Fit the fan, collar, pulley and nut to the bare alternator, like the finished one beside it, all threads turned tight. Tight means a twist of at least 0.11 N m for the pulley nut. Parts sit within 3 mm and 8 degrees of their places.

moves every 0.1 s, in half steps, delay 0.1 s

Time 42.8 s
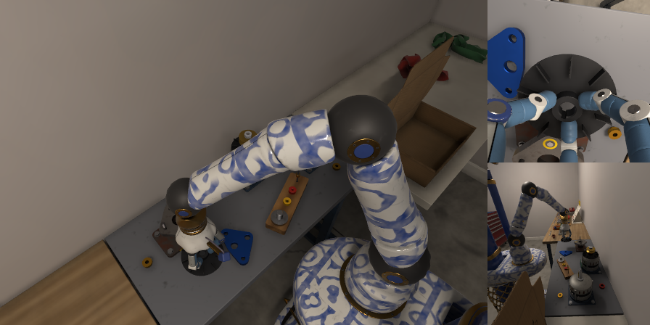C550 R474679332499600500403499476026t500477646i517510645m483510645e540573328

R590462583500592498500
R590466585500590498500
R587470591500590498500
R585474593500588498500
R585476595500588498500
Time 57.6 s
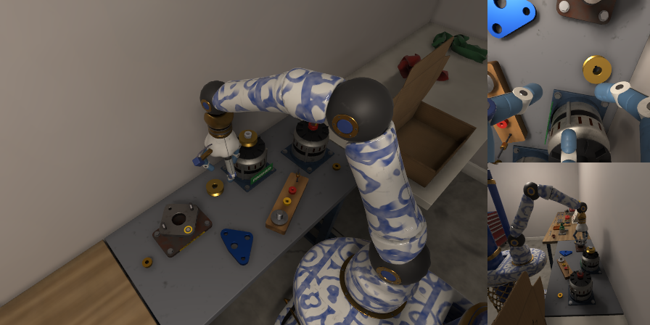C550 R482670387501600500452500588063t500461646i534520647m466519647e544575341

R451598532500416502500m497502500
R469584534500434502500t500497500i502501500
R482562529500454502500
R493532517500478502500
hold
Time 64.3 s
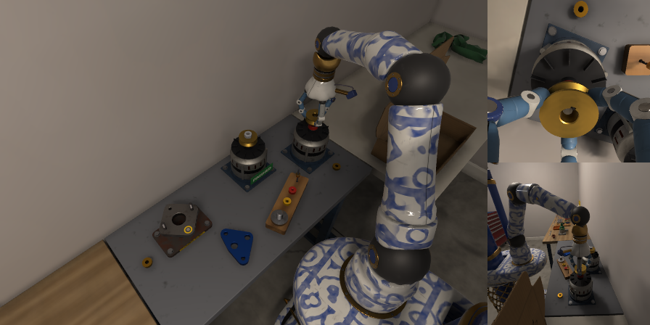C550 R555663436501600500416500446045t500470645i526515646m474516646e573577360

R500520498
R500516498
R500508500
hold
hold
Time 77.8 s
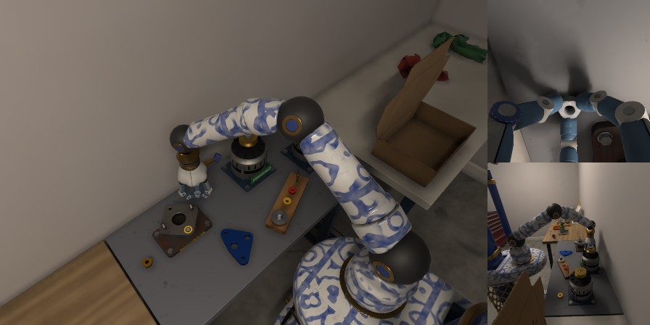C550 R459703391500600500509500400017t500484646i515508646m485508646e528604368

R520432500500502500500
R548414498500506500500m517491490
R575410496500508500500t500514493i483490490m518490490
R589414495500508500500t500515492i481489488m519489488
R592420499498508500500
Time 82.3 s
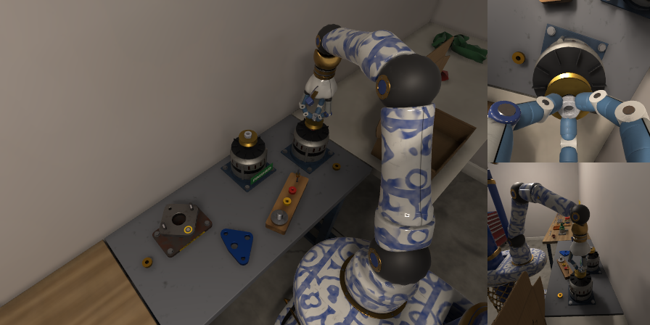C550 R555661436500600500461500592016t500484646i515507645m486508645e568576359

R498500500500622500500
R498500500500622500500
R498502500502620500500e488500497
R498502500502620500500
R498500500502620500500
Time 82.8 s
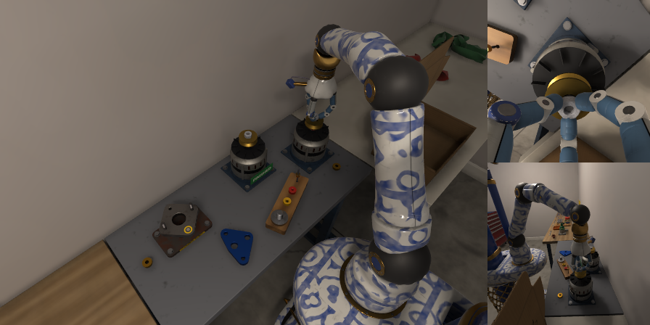C550 R555661436500600500567500575016t500485646i514508645m486508646e564577358

R498500500502620500500
R500500500502620500500
R500500500500620500500
R500500500500620500500i481490489m517488489
R500500498502620500500
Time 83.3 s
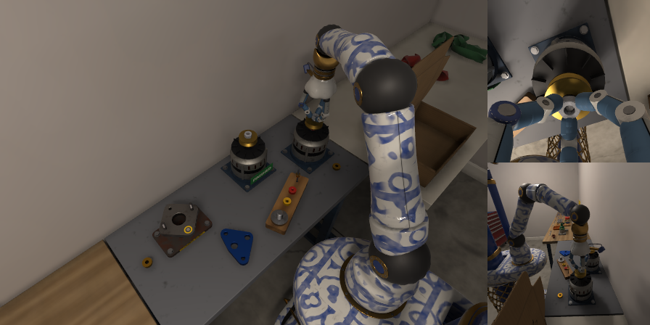C550 R555661436500600500596500472017t500485646i515508646m486509646e558577358

R498500498502612500500t500511494i485492492m513491492
R498500498500570500500t500504498i495497498m505497498
R498500498500526500500t500499500i500501500m500501500
Ri501501500m499501500
Rt500499500m498501500
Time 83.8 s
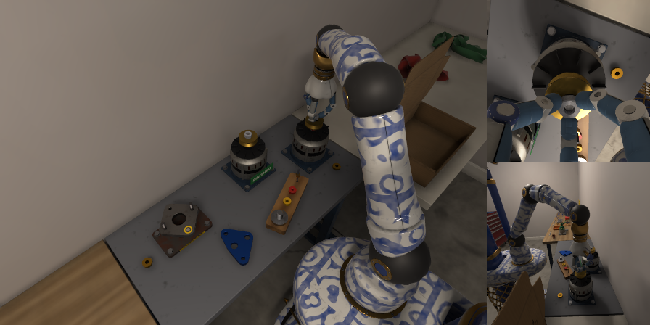C550 R555661436500600500550500413019t500483646i517508646m486509646e554578357

Rt500498500i501501500m497501500
Rt500494499i504503499m495503500
Rt500493500i505505500m494503501
hold
Ri502502501
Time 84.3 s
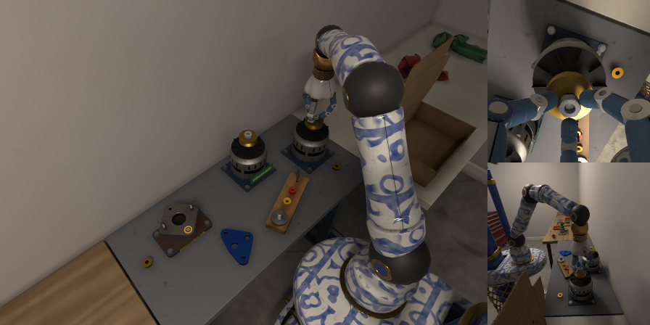C550 R554661436500600500550500414030t500477646i520511646m481511646e554578357

Rm498501500
hold
hold
R502500500500452500500
R502502500498404500500
R502500500498386500500
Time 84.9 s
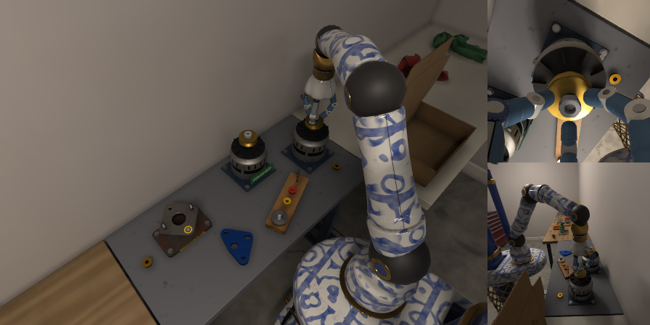C550 R555661436500600500570500428036t500475646i523513647m478513646e555578357

R500500502500384500500
R500500500500382500500
R502500500500382500500
R500500500498384500500
R500500500498384500500
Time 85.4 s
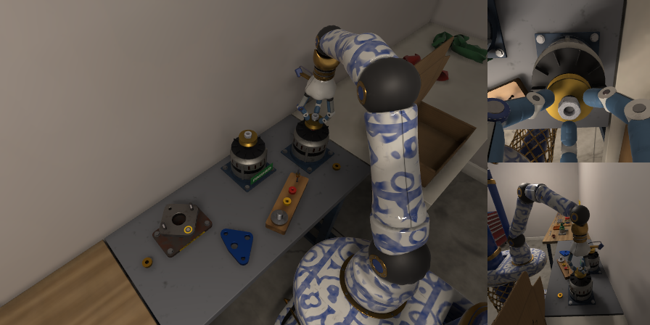C550 R555661436500600500596500528036t500475646i523513647m478513646e561577358

R500498500500384500500
R500498500500384500500
R500500500498384500500
R500500500498384500500
R502500500498384500500
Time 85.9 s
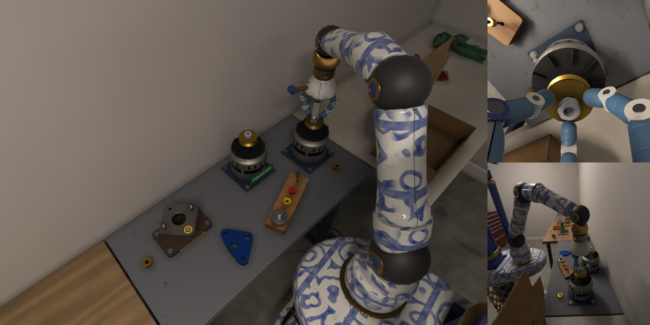C550 R555661436500600500520500598036t500475646i523513647m478513646e565576359

R502500500500382500500
R500500500500384500500
R500500500498384500500
R500500500498384500500
R500500500498384500500
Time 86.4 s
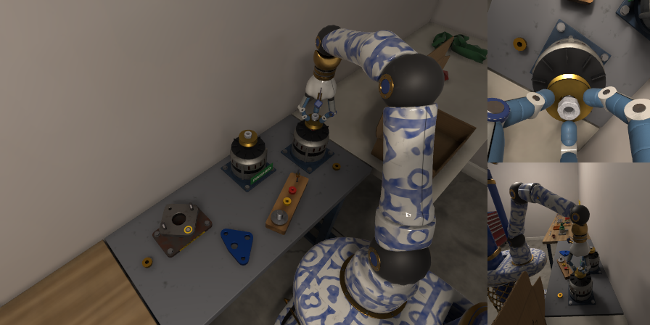C550 R555661436500600500422500563036t500475646i523513647m478513646e570576359

R500500500500382500500e526502504
R500500500500382500500
R500500500500384500500
R498498500500384500500t500502500i498499500m502499500
R500498500500384500500i496498499m503498499
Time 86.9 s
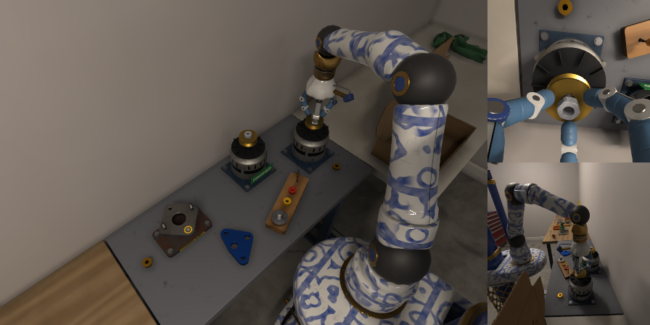C550 R555661436500600500408500460036t500475646i522513647m478513646e576577361

R502500500500390500500t500506498i490495496m509495497
R500500500500420500500t500503500i496498500m503498500
R500500500500456500500t500503501i498499501m502499501
R500500500500482500500i499499502m501499502
R500500500500494500500t500503501i497498501m503498501
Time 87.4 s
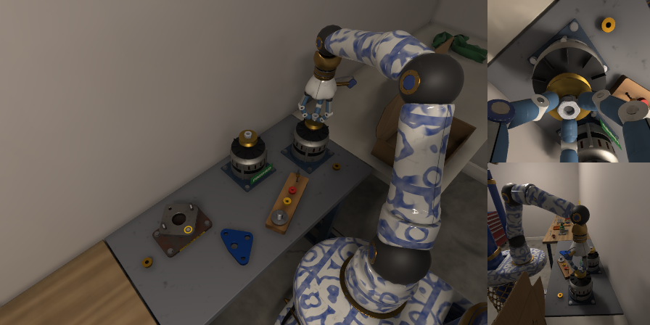C550 R555661436500600500458500409024t500480646i517510646m483510646e580578361

Rt500501499i498499499m501499499
Rt500507497i491495495m508495495
R500500500500504500500t500511495i486492492m513492492
R500500500500516500500
R500498500500534500500m512493494
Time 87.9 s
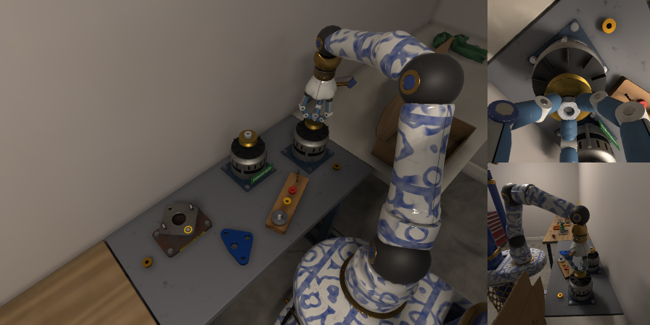C550 R555661436500600500457500410017t500483646i514508646m486508645e580578362

R500498500500568500500
R500498500500600500500
R500498500500614500500t500510495i486492492m512493493
R500498500500616500500t500512495i484491491m514491492
R500498500500616500500t500513493i482490489m516490490
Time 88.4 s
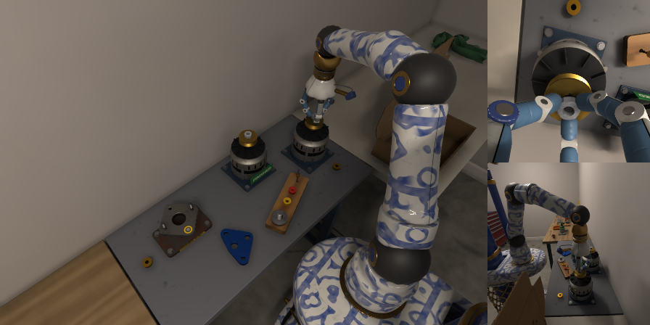C550 R555661436500600500406500467017t500483646i514508646m486508645e576577361

R500498498500616500500t500514493i481490489m517490490
R500498498500616500500
R500498498500616500500
R500498500500616500500
R500498500502616500500
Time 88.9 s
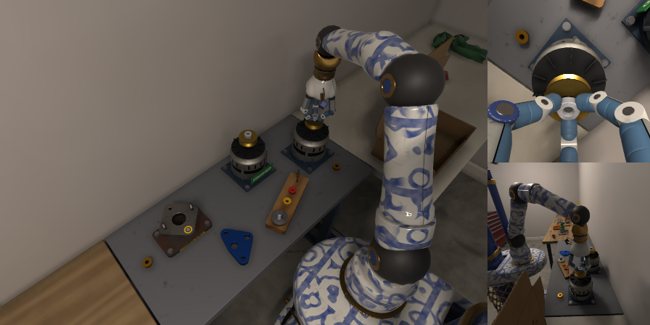C550 R555661436500600500427500568017t500484645i514508646m486508645e571577360

R500498498502616500500
R500498498500616500500
R500498500500616500500
R498498500500616500500
R498498498502616500500e488500497
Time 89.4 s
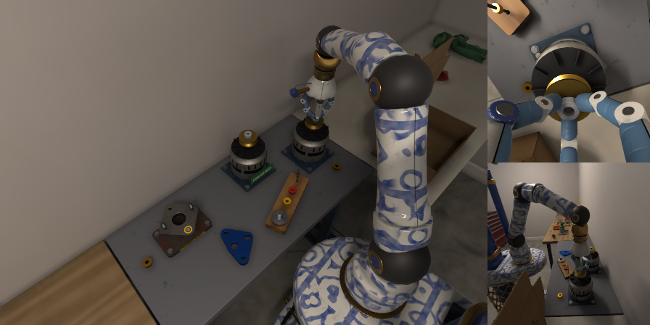C550 R555661436500600500525500597017t500484645i514508646m486509645e566577359

R500498498502616500500
R500498498500616500500
R498498500500616500500
R498498500500616500500
R500498498502616500500
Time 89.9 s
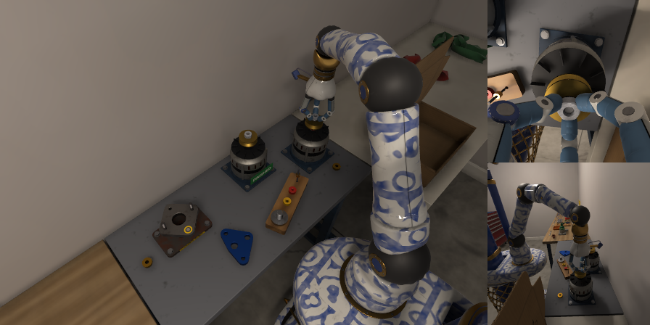C550 R555662436500600500597500523017t500484645i514509646m486509645e562577358

R500498498502616500500
R500498498500616500500
R498498500500616500500
R498498500500608500500t500510495i485492491m512492492
R500498498500568500500t500503499i495497498m504497498
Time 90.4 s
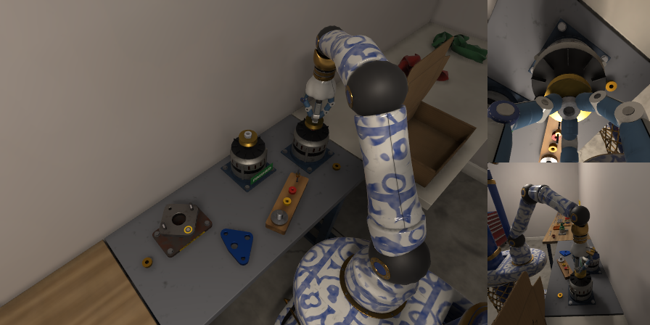C550 R555662436500600500566500425017t500484645i514508646m487509645e556578358

Rt500499500i500501500m499500500
Rt500499500i501501500
R500498500t500499500i501501500m498501500
Rt500498500i501501500m498501500
Rt500494499i505503499m495503500
Rt500494500i505503500m494503501
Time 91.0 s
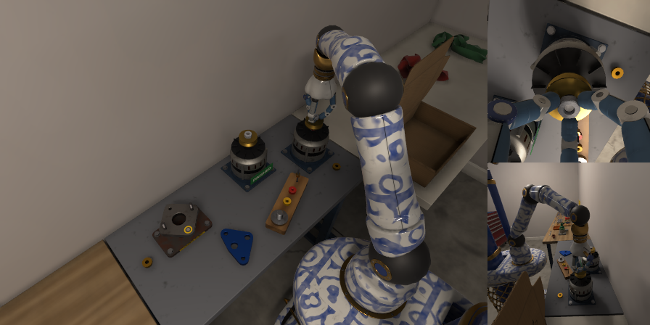C550 R555661436500600500550500414023t500480646i517510647m484510646e554579357

hold
Rt500498501m497501501
Ri501501500m498501500
Ri501501500
Rm499500500
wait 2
R500500500500452500500
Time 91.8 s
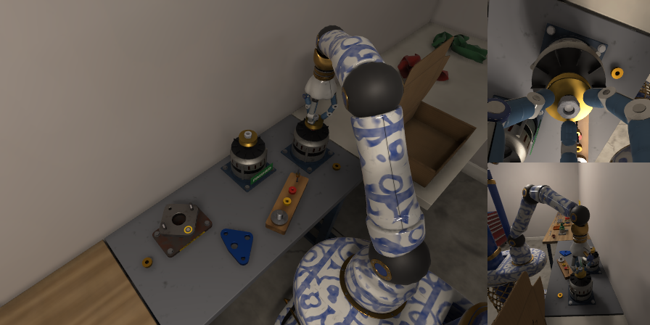C550 R555661436500600500551500414036t500474647i522513647m478513646e554579358

R500500500500404500500
R500500500500386500500
R500500500500386500500
R500500500500386500500
R500498500500384500500
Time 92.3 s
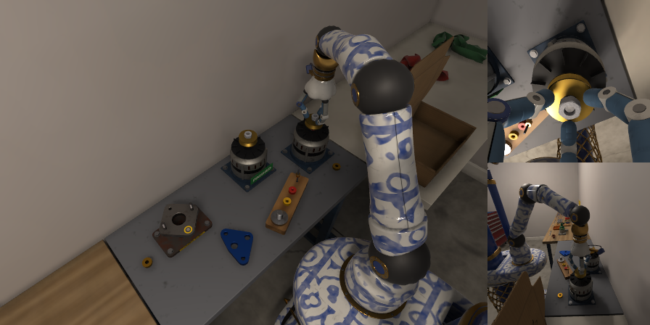C550 R555662436500600500599500484036t500475647i522513647m478513646e558578358

R500498500500384500500
R500500500498384500500
R500500500498384500500
R500500500500384500500
R502500500500386500500
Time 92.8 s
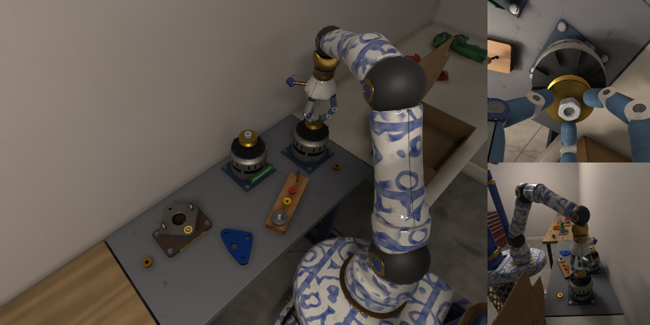C550 R555661436500600500560500580036t500475647i522513647m478513646e563577358

R502500500498386500500
R500500500498384500500
R500500500500384500500
R500498500500384500500
R500498500498384500500
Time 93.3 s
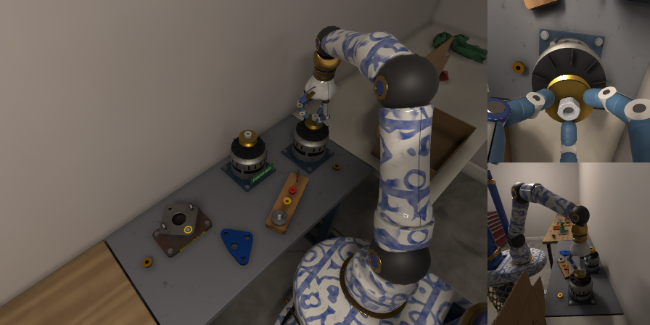C550 R555661436500600500458500591036t500475647i522513647m478513646e568577359

R500500500498384500500e526502506
R500500500500384500500
R500500500500386500500
R498500500500386500500
R500500500498384500500
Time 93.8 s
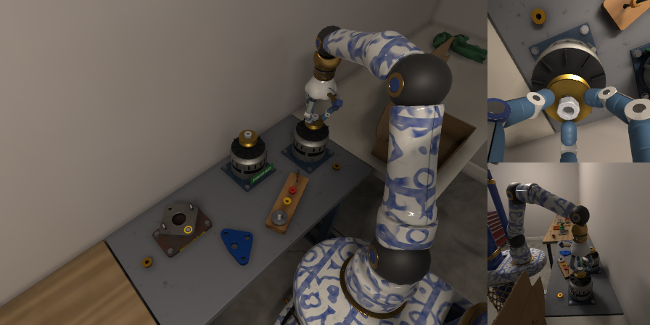C550 R555661436500600500400500506036t500475647i522513647m478513646e574577360

R502500500498384500500t500502500i498499500m502499500
R502500500500384500500t500504499i495497498m505497498
R500500500500390500500t500502500i498499500m502499500
R500500500500422500500t500505500i496498500m503498500
R500500500500456500500m502499501
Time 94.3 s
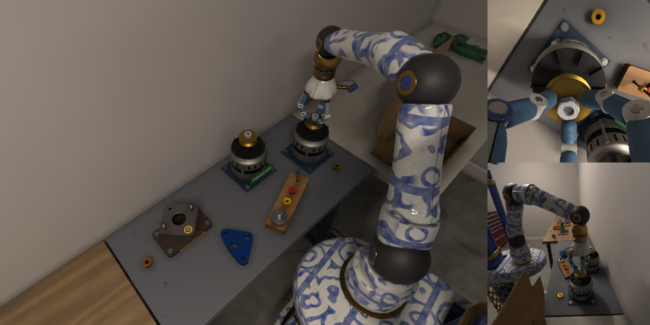C550 R555661436500600500444500417029t500477646i520511646m481511646e579578361

R498500500500480500500t500505500i496498500m503498500
Rt500504500i496498500m504498500
R500498500t500501500i499499500m502499500
Rt500505498i494496497m506497497
Rt500510495i489493493m511493493
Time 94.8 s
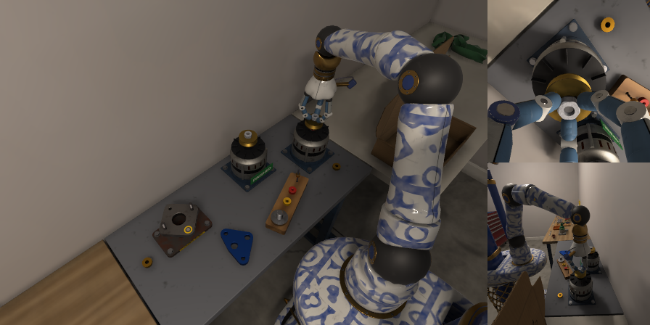C550 R555661436500600500455500411021t500482647i516509647m484509646e579578362

Rt500511495i487493493m512493493
R500498500500508500500t500512494i487492493m513492493
R500498500500524500500
R500498500500552500500i486492493m513492493
R500498500502586500500t500512494
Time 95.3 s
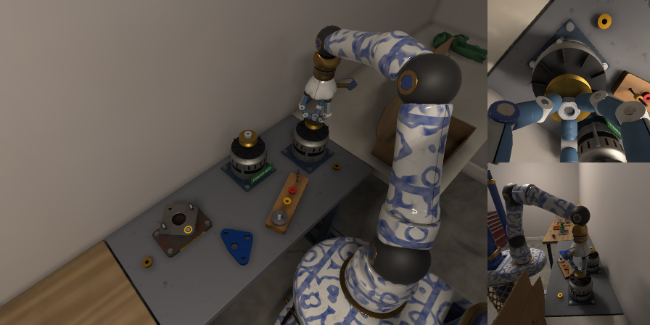C550 R555662436500600500444500417017t500484646i514508645m486508645e579578362

R500498498502606500500t500513493i485492491m514491492
R500498498500614500500t500515493i482490490m516489491
R500498500500616500500i482490489m517489490
R500498500500616500500
R500498500500614500500t500515492
